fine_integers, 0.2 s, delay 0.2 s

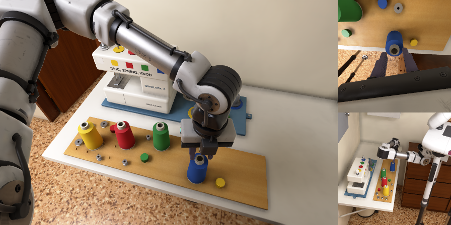R 564 -134 145, 0 0 -100, 56 -83 0, 35. Base. Camera 324 -201 588, 54 37 -76, 55 -83 -1
56421,-13356,14467,-29971,-9273,-24,3544,0,0,0

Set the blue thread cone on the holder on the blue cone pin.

56432,-13335,12157,-29971,-9271,-28,3044,-2,6,0
